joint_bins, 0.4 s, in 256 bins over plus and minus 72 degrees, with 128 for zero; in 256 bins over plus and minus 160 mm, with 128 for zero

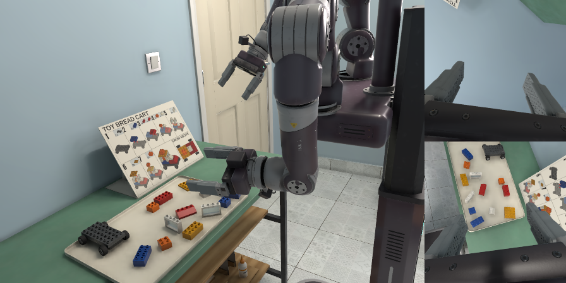R joints -25 4 22 129 117 26 4, 363 54 384, 35 58 -73, 93 -13 35, 94. L joints 103 40 51 106 -92 -85 4, 223 434 289, 99 16 -6, -17 92 -36, 94. Torso joints 817. Base. Camera -214 973 611, 56 -75 -35, -82 -57 -9

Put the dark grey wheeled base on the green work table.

125 123 130 131 134 126 125 255 133 129 127 127 123 128 130 255 128 170 121 128
